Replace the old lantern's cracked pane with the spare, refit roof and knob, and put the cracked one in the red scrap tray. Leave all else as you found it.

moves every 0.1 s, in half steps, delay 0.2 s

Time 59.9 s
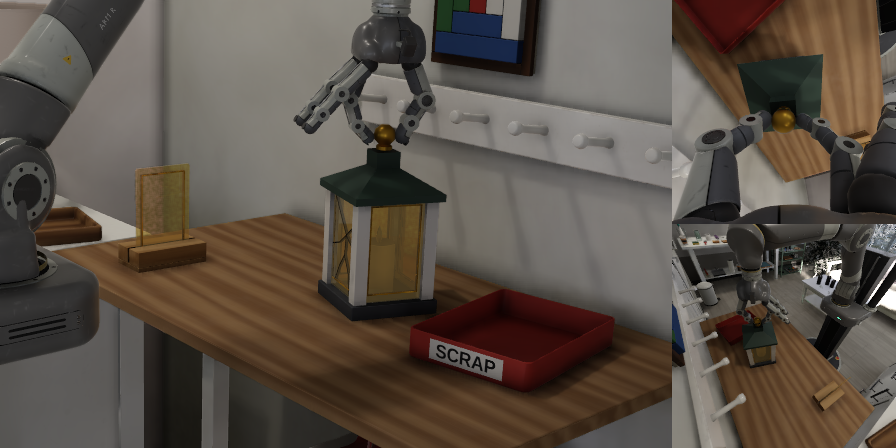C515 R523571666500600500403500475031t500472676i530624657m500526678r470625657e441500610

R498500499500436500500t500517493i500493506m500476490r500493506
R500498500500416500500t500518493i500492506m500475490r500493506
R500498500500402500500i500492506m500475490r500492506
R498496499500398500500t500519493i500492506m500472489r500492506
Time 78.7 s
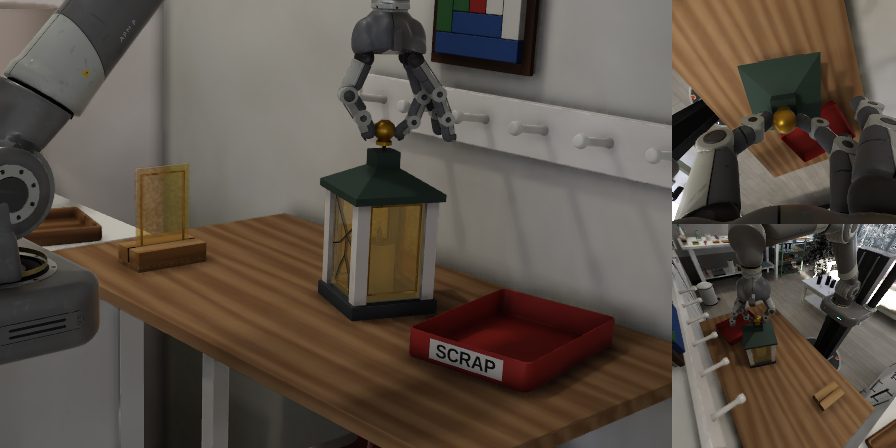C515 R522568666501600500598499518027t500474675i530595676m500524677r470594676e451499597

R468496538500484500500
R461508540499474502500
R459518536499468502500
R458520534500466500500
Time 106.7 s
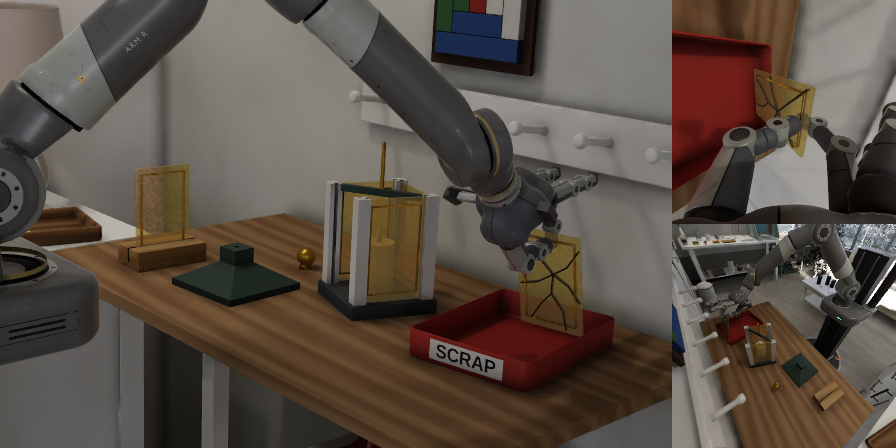C515 R580608631548565559541424550000t500510665i530624657m500527682r470625657e468505580

Rt500495501m500503499
Rt500482505m500505498
Rt500467508m500509497
Rt500464508m500514497
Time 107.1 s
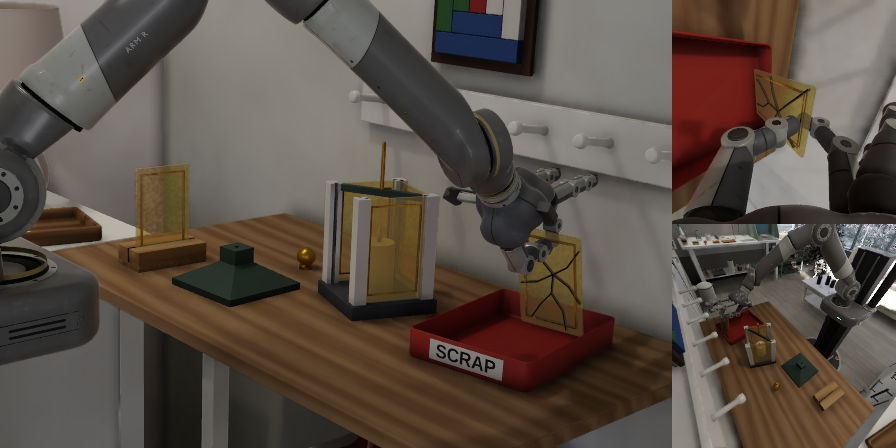C515 R580608631548565559541424550003t500504667i530624657m500531681r470625657e468505580

Rt500463506m500515498
Rt500474503m500508499
Rt500483502m500501500
Rm500497500
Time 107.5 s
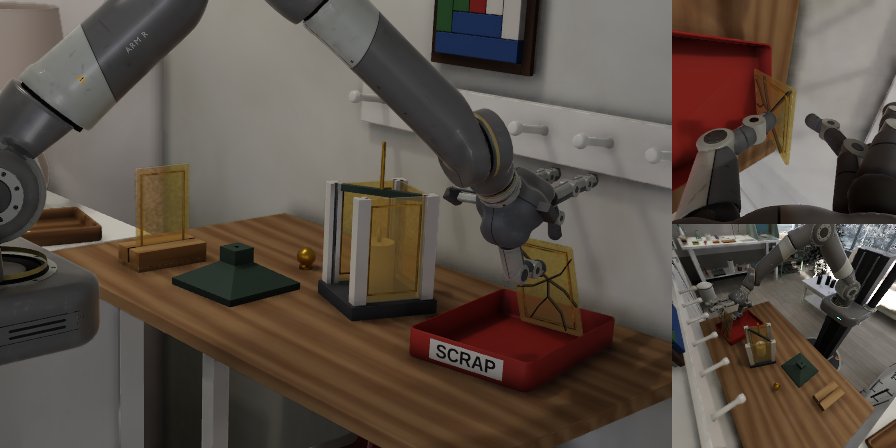C515 R580608631548565559541424550054t500468675i530624657m500545678r470625657e468505580

Rt500496500
hold
hold
hold
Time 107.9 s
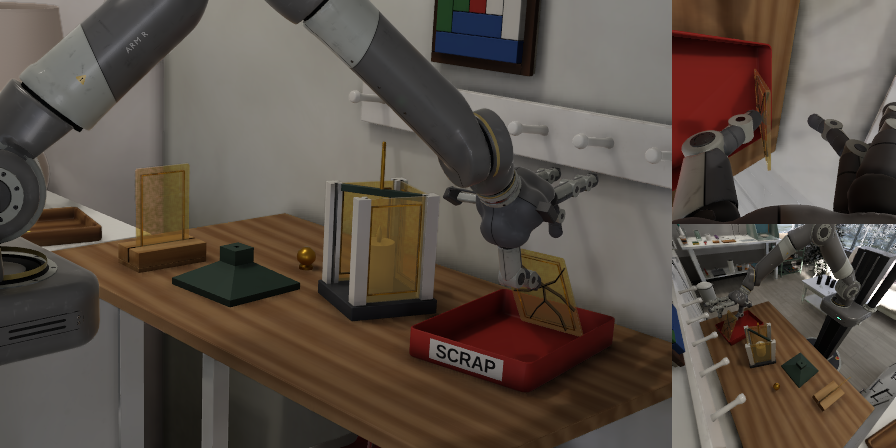C515 R580608631548565559541424550064t500456676i530624657m500543678r470625657e468505580

R495496493495500503500
R487494485489500507500
R482498481487500510500
R483506479486500512500
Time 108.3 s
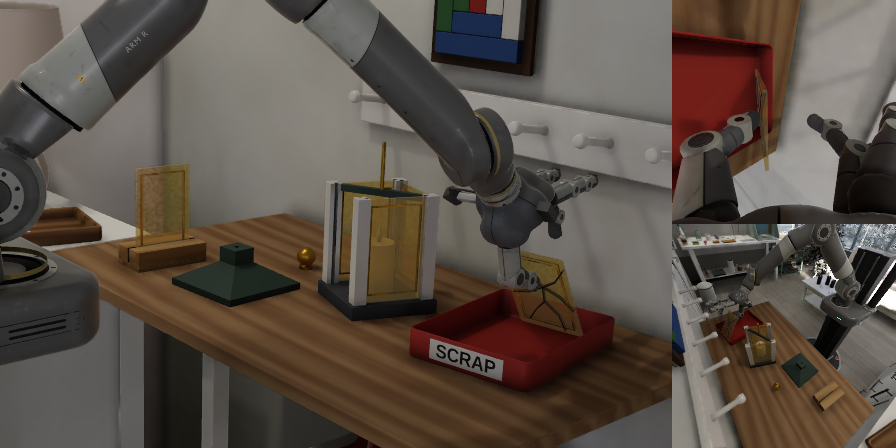C515 R580608629547567558542426552064t500455676i530624657m500543678r470625657e467504581

R486516479485500513500
R486526482485500513500
R487532485485500513500
R487538485483500512500
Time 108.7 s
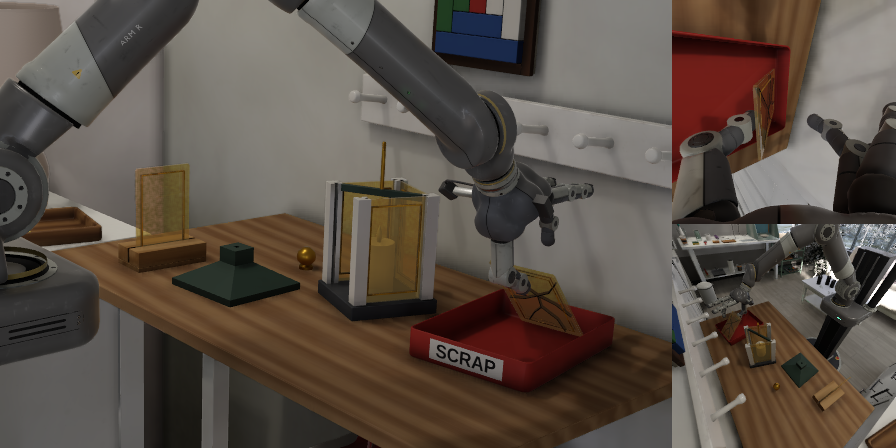C515 R576610625540577550548436560064t500455676i530624657m500543678r470625657e465504585

R487544487483500512500
R490548487486500512500
R491550488487500510500
R491550488488500509500
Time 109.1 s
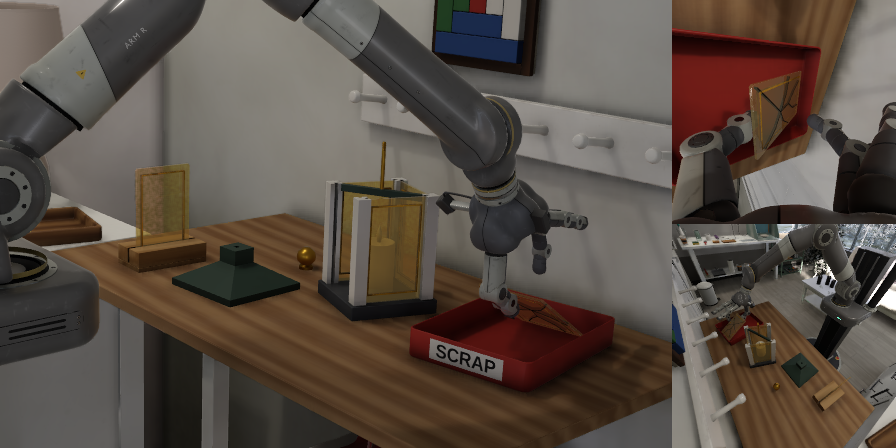C515 R572621621531587539554450568064t500455676i530624657m500543678r470625657e467508590

R492538491491500508500
R491526488492500507500
R490516487493500505500
R489508489493500505500
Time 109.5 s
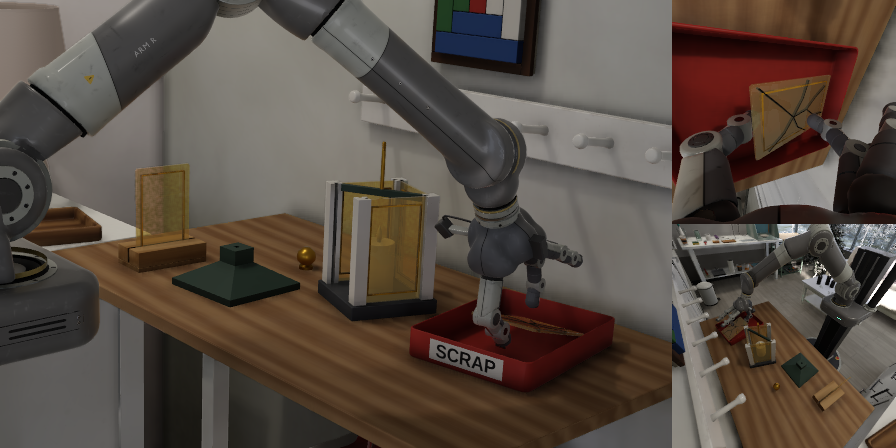C515 R571629618526591533557458571064t500455676i530624657m500543678r470625657e470513594

R487504487493500505500
R490504487495500503500
R495504491
Rt500498501
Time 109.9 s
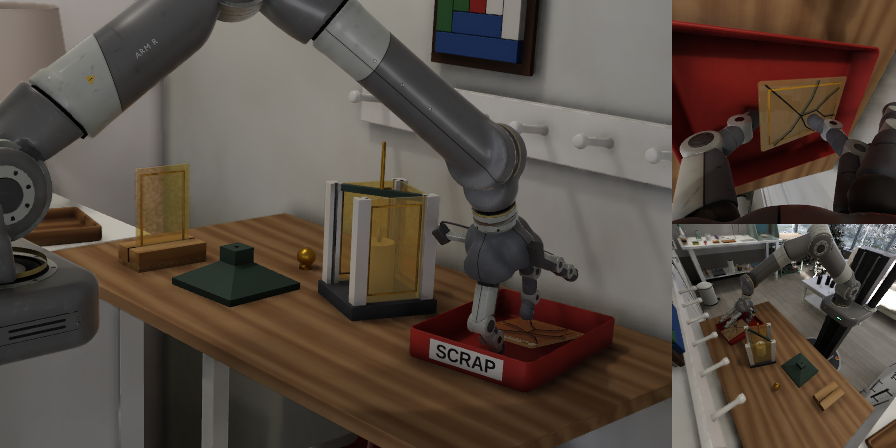C515 R568631616523593528558463573063t500456676i530624657m500543678r470625657e469513595

hold
Rt500497501
R500500500t500496501
R500484500
R499462502t500496500
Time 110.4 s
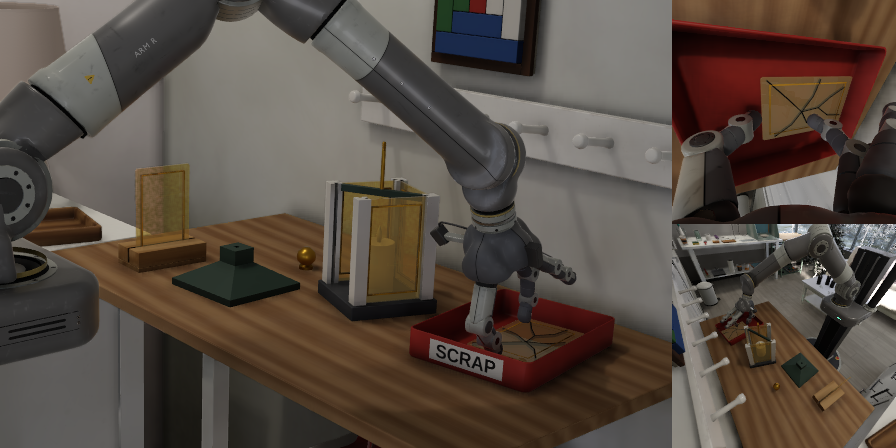C515 R568631615522593528559464573064t500456676i530624657m500543678r470625657e469513595

R499434502t500499500e475476503
R497412500500498500500t500501500
R495398506499494502500
R489396507498488503500
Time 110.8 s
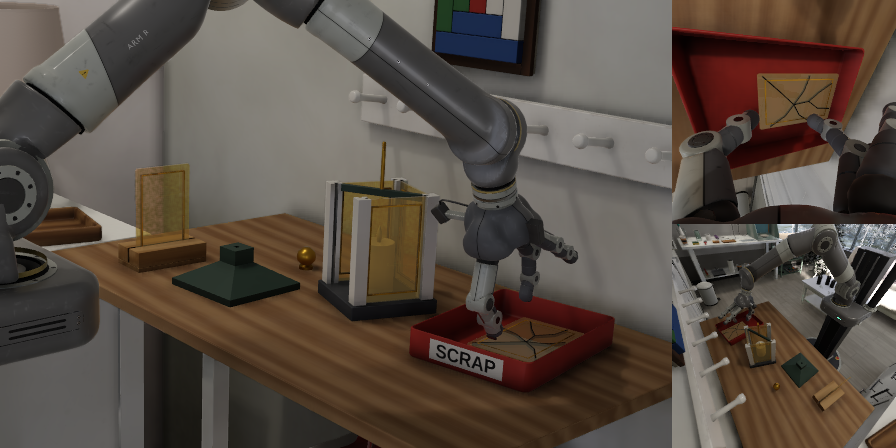C515 R567618615523593528558464573066t500454676i530624657m500543678r470625657e464507595

R483396512499482504500
R476398517499478504500
R466402524499476504500
R454410533499474504500
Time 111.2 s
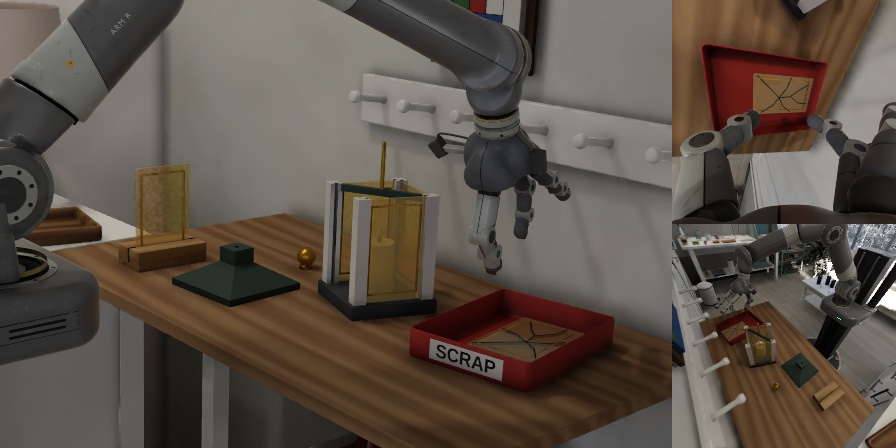C515 R563592618516594530547466581065t500455676i530624657m500543678r470625657e457500591

R442422541501474506500
R432434548501474506500e460476496
R425448553502474504500e456476498
R419462558502476504500
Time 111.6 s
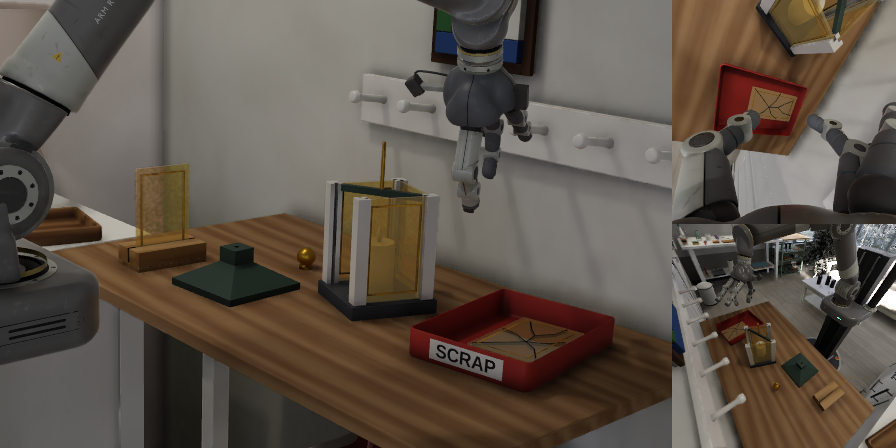C515 R549575627508594532532467589065t500455676i530624657m500543678r470625657e449494588

R415474560502476504500
R412486561502474504500
R412496561503474505500
R413502562505476504500
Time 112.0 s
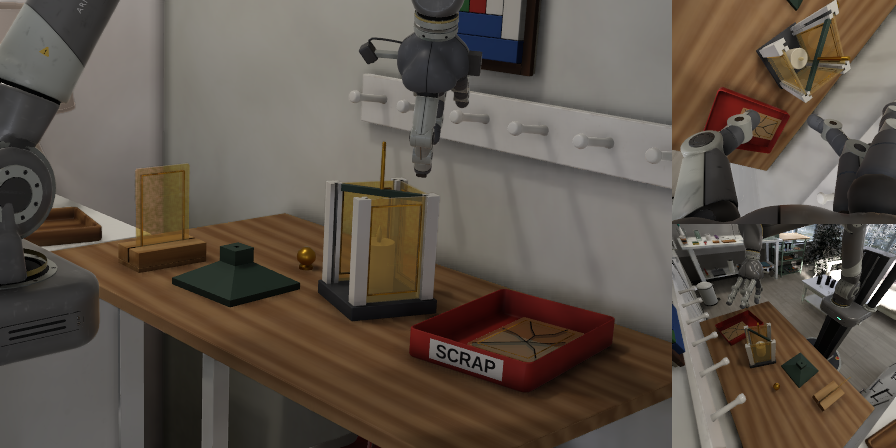C515 R529571641500594535515466593065t500455676i530624657m500543678r470625657e438488587

R415508560505476504500
R412512561505474504500
R413516559505474504500
R414516557506476502500
